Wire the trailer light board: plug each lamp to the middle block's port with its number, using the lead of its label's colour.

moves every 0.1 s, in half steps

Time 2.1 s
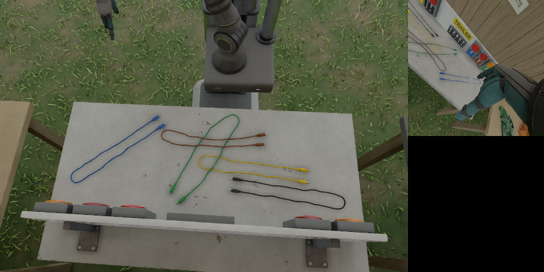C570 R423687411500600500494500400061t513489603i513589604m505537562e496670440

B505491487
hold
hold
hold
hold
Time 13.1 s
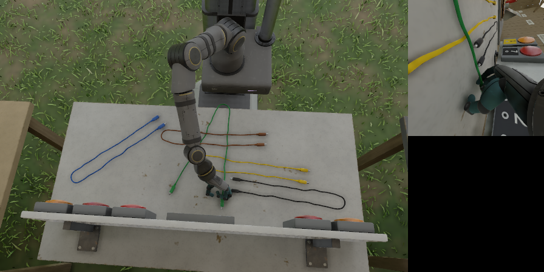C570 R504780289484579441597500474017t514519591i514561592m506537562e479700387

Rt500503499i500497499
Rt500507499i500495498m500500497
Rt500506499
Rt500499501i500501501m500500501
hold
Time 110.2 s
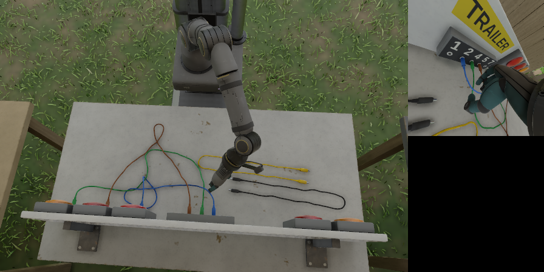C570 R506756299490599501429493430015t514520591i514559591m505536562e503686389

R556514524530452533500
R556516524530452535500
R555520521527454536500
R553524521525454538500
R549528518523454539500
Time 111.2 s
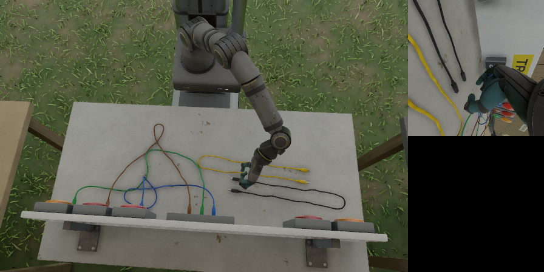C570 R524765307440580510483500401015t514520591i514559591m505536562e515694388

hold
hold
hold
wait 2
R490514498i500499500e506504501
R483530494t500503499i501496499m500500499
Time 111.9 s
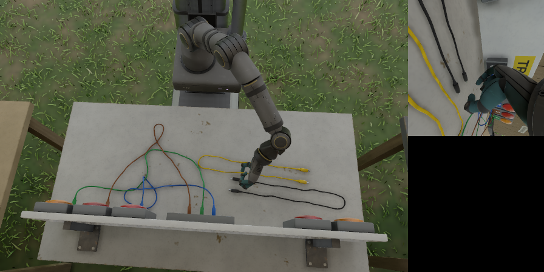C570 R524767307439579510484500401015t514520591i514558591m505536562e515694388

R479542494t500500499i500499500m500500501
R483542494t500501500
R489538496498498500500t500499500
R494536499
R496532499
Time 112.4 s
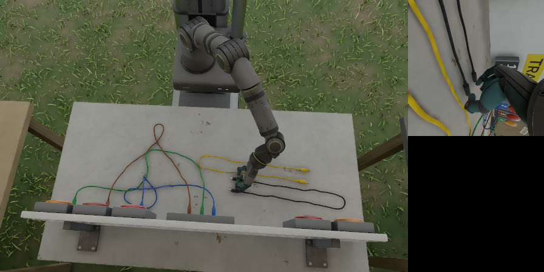C570 R521776306439579509485500401014t514521590i514558591m505536563e516698386

R498530500
R498522500
R498516500
hold
R498502500
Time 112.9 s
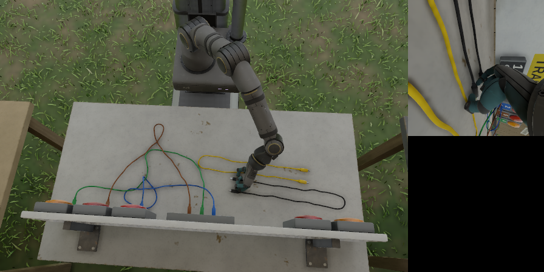C570 R521780306439579509485500401014t514520590i514558591m505536563e517700385

hold
hold
Rt501505500i501495500
hold
hold
Ri500495500
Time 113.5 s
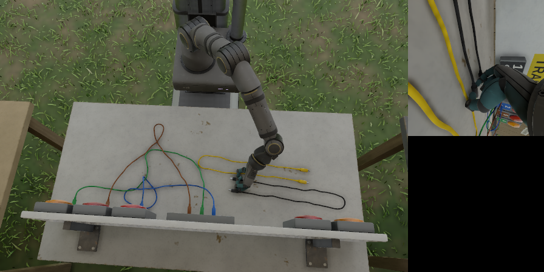C570 R521780306439579509485500401008t514524590i515553591m505536563e517700385

Rt500502500
Rt500502500i500495500
Rt500503500i500495500
Rt500503500
Rt500501499i500498499m500500499
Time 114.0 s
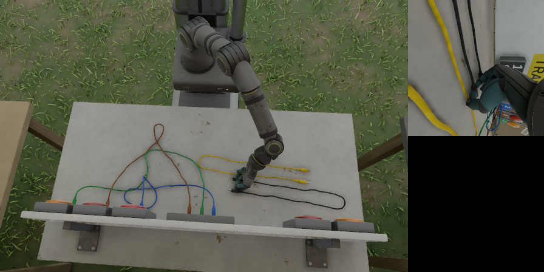C570 R521780306439579509485499401004t514526591i515549592m505536563e517700385

Rt501506497i501494497m500500498
Rt501509496i502491495m500500497
Rt501510496i502490495m500500497
R500500502m500500497
Rm500500497
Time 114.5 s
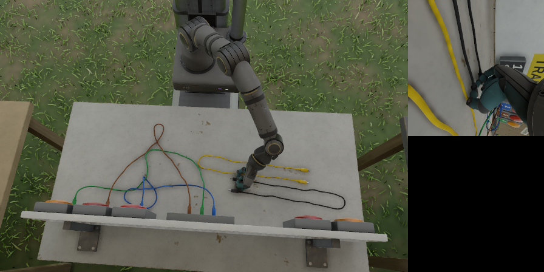C570 R521780306439579509485499401003t514527590i516548592m506536559e517700385

hold
Rm500500497
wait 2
R498500500m500500498
hold
R497488504
R496464509498496500500m500501499
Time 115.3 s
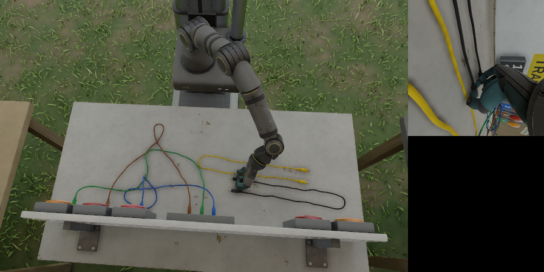C570 R521780306439579509485500401003t514527590i516548592m506536554e517700385

R492434527494488499500t501509496i501491495
R487410554490478498500t501505498i501494497m500501499
R479410583486470497500t501504498i501495498
R473426605486462497500
R468462616490454498500t500506498i501494497
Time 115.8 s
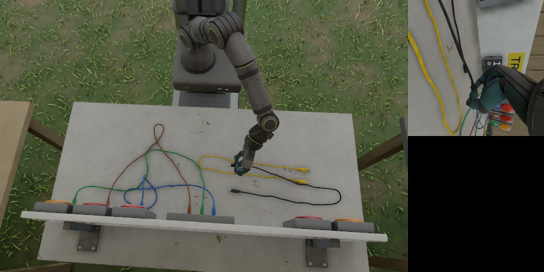C570 R519765315440580495499493400003t515527591i515548592m506538553e509680400

R468498620498450500500t500507497
R471538614507448504500t501508496i502493495
R473568601515450507500t501509496i502492495
R478582577516458509500t501510495i502491494
R486578550513472507500t501509496i501492495
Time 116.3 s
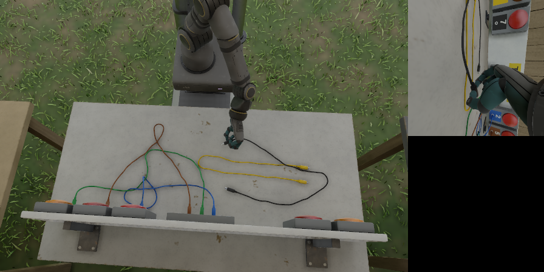C570 R513771340445579474538496408003t515527590i517548592m506538553e500670414

R491562527507484504500t501507497i500493496
R496542509t501504499i499495498
R498522502
hold
R498502500
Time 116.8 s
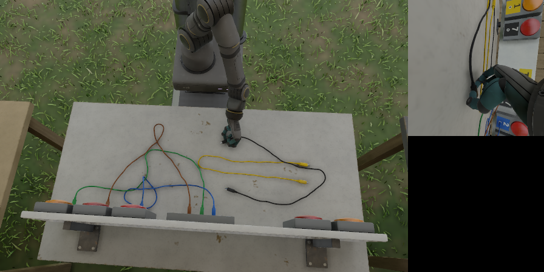C570 R512779343445579472545500411003t515527591i516548592m506538553e503672411

hold
hold
Rt500503498i500496498
Rt500501499i500499499
Rt500499500i500501500
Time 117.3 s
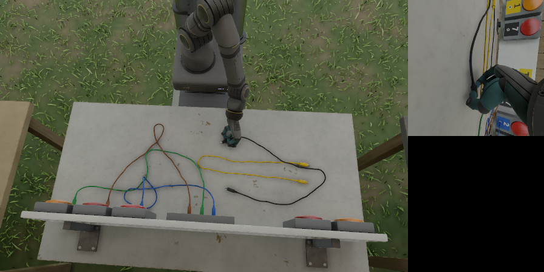C570 R512780343445579472545500411004t515526590i515548592m506538553e503672411

Rt500499500i500502500
Rt500498500i500502500
Rt500497500i500503500
Rt500494500i500507500m500500501
Rt499493501i499511500m500499505
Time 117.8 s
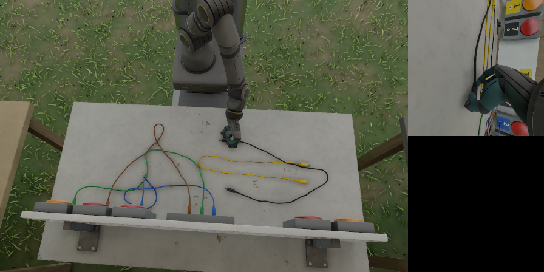C570 R512780343445579472545500411010t515522590i515552592m506538553e503672411

Rt499496500i498511499m500500505
Rt499500500i498508499m500500505
Rt500501500i499501500m500500505
Rt500501500i500497501
R502496500m500500503
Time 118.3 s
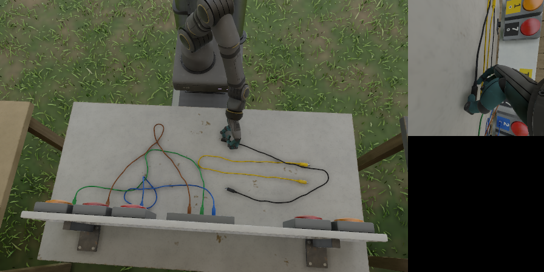C570 R512780343445579472545500411017t514519591i514560592m506537561e503672410

R509478506502506498500i500498500
R518460514507512493500
R520444520514528482500
R518438524522540472500
R515438526524550462500
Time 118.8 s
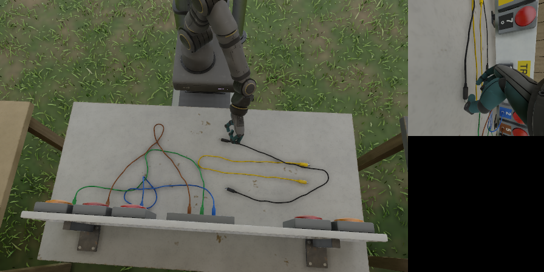C570 R516770347451586488529504404016t514520591i514559592m506537562e499669417

R513440525524554460500
R509444524521556457500
R506450522517556458500
R504454521513556458500
R502458519509558457500
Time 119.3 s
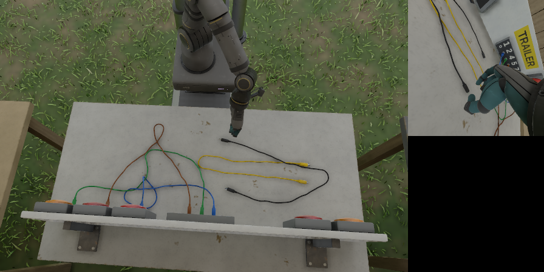C570 R519759353481597515491513401016t514520591i514559592m506537562e491666425

R500462518507558456500
R498466518502558458500
R498470518500558459500
R498472518496560460500
R499474516493560462500
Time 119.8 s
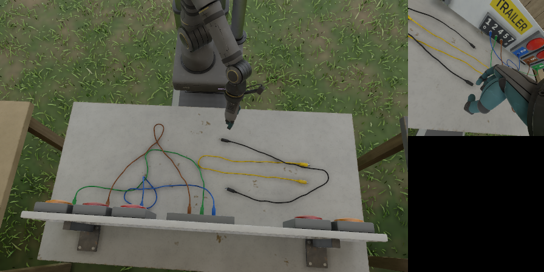C570 R520752358519597514455522414016t514520591i514559592m506537562e485665433

R497476516491560463500
R497478514488560467500
R499482514486562469500
R502484513481562472500
R502488513481564474500
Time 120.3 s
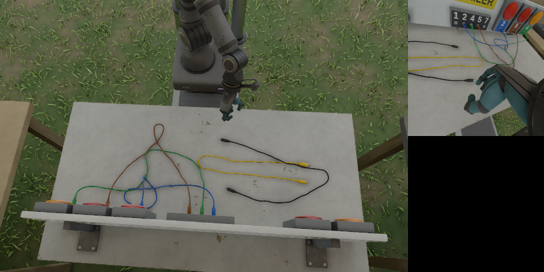C570 R521748360544589489426529439016t514520591i514559592m506537562e481666442

R500490510478564475500
R500492508478564479500e501504516
R503494507477566483500
R505498507477566485500
R505502505478568489500
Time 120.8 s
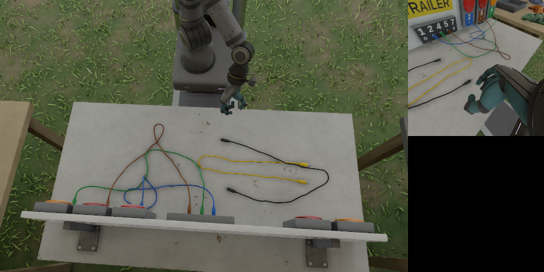C570 R522746361541578453409533474016t514520591i514559592m506537562e481667446

R506504501477568491500
R506506499480568496500
R507508495482570500500
R506512493485570505500
R507518487488570508500
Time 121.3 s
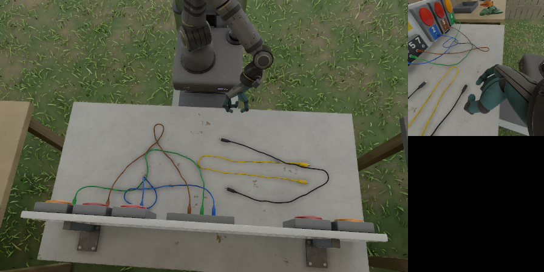C570 R522748360510569429407532518016t514520591i514559592m506537562e490666433

R506522483492570509500
R506526481498570510500
R505530476506570511500
R504536472512570511500
R500540467519568508500
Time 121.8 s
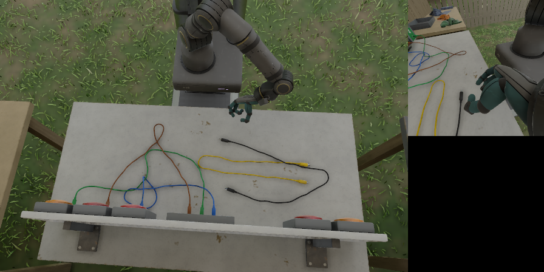C570 R523753356471569434423525559016t514520591i514559592m506537562e502673408

R499546463522566504500
R498550461527564499500
R496552458529564496500
R494556458531564490500
R492556460529560486500
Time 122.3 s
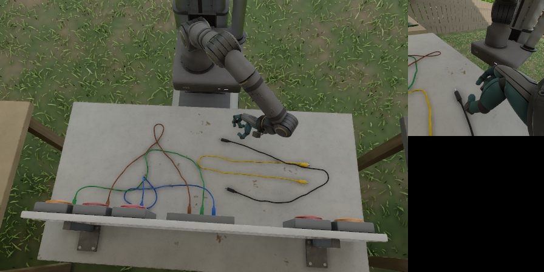C570 R522766348446580474466507594016t514520591i514559592m506537562e509691387

R489554465523546486500
R489546475515530489500
R491530486507516495500
hold
hold
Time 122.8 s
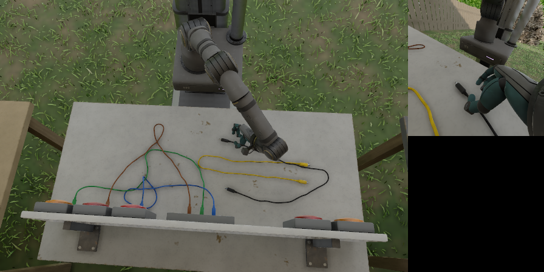C570 R520773345447585492485500599016t514520591i514559592m506537562e508703379

hold
R492500498500506500500
R486504497500514500500
R478510496500524498500e473512484
R475514495500532498500e464518478
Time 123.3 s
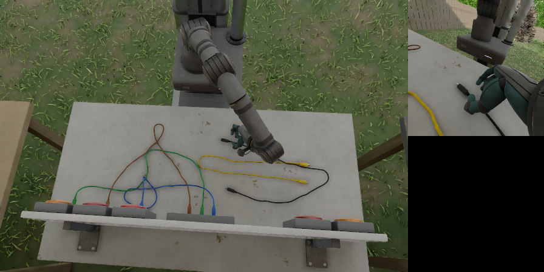C570 R518774345447585497494500600016t514520591i514559592m506537562e506704378

R475516495500536500500e458522477
R478516496500536500500e460524478
R483518494500536500500e461526482
R485518495500534500500e462526484
R489520496500526500500e470526486
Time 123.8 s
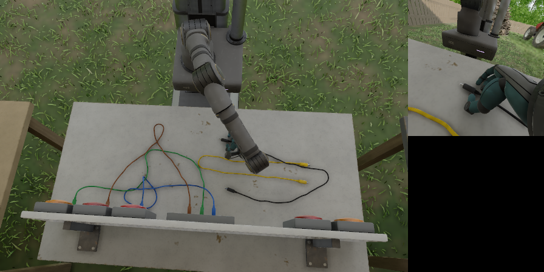C570 R514778344448585511521500598016t514520591i514559592m506537562e497709373

R492518498e480520490
R496512499
R498506502
hold
hold
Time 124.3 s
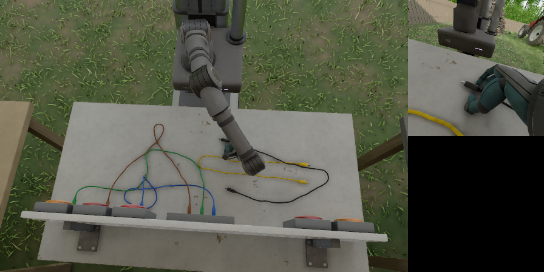C570 R514780344448585513524500597016t514519590i514559591m506537562e495711372

hold
R498500502t501504500i501495500
R497500504e490502498
R495498503t500504500e486502497
R495498503t500503500i500495500e484504497
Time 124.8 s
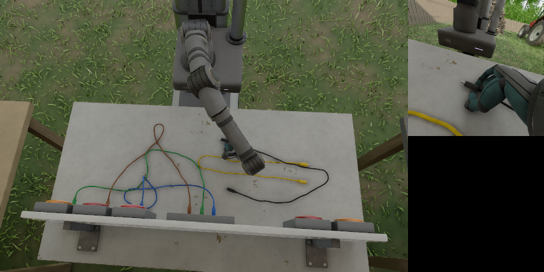C570 R513780344448585513524500597010t515523591i515554591m506537562e494712371

R497498504i500495500
Rt500502500i500495500
Rt500503500i501495500
Rt500503500i501495500
Rt500499500i500499500
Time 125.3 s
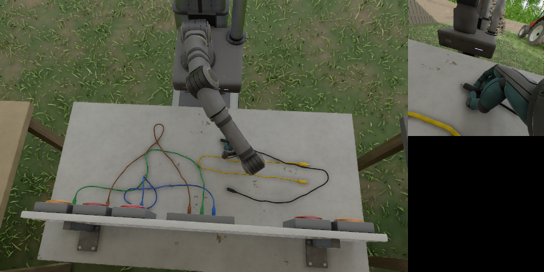C570 R513780345448585513524500597004t515526591i516548592m506537562e492712371

R498494500t500505497i501495496m500500499
R494472501498494500500t501512493i502489492m500500497
R488446500494484501500t502516491i503486490
R472424496489466502500i502487492m500500497
R459416492485448501500t502515492i502485491m500500497
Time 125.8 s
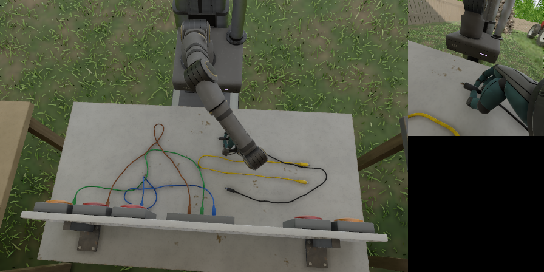C570 R510771344447585503512504599002t514528589i516547591m506537559e491706373

R447420481484436501500
R440430472484432501500m500500497e484418550
R435446460486430499500e482428549
R432458452488430498500
R430468443492428498500t502515492m500500498
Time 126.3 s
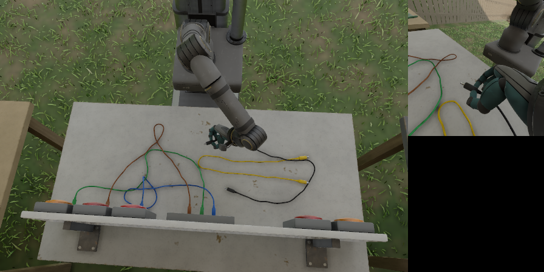C570 R498758335456584468462515591002t515528590i516547591m506537555e487689383

R430476435494428499500
R432486425498428502500
R431492417499430504500m500501498
R433500409503430507500
R434506403504432509500
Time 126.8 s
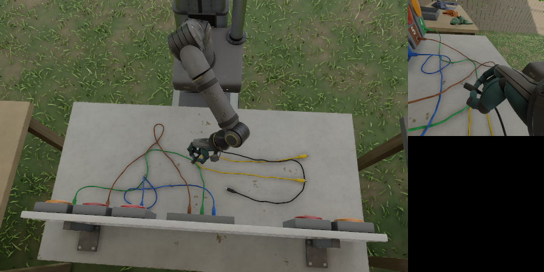C570 R484756317477583450421514560002t515528590i516547591m506538552e481683389

R436514395504432511500
R439520390503432515500
R442526384503434517500
R448530383501438516500
R459530398500454512500
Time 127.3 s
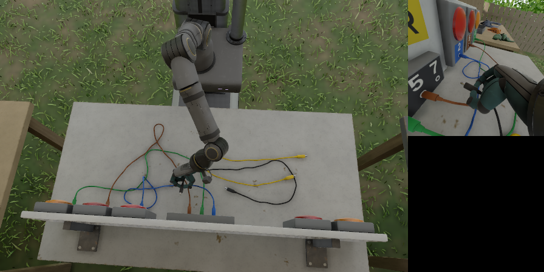C570 R472761293493583445401502516002t515528590i516547591m506538552e476689384

R474524419498470508500
R488516451
R495508476498494502500
hold
hold
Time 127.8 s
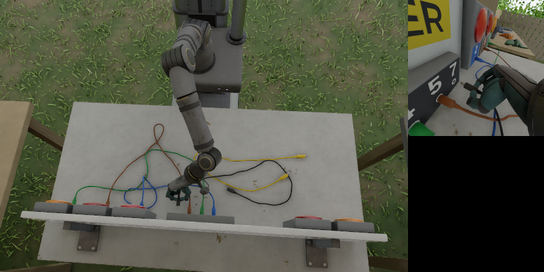C570 R470764285496583444400500506002t515528590i516547591m506538552e475695380

hold
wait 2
R496508491
R493516482
R492516478
R496508481
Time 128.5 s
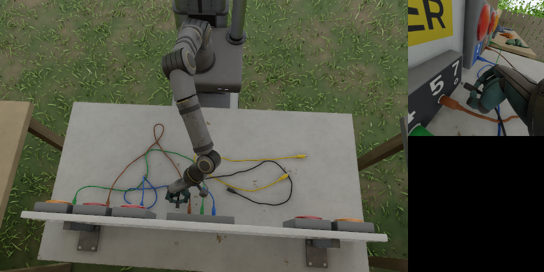C570 R469765283496583444400500506002t515528590i516547591m506538552e475698378

R497500485
R498498487
R500496490
R502494490
hold
